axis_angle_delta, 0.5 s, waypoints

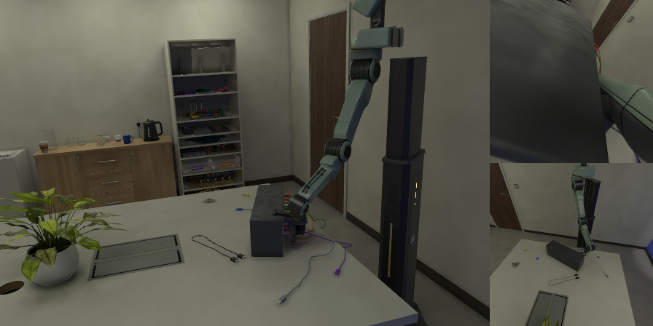R 215 437 781, 9 5 -99, 43 -90 -1, 0, tips 20 49 126, 25 65 129, 8 54 76, -14 52 68. Base. Camera -638 1734 1574, 63 -73 -26, -77 -64 -5

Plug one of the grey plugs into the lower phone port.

position: 0.9 0.8 0.2; rotation: 0.46 0.56 0.69 0.3; thumb: 0.6 2.4 -1.6; index: 0.6 -2.5 -1.8; middle: 0.0 0.0 0.0; ring: 0.0 0.0 0.0
base: 0.0 0.0 0.0
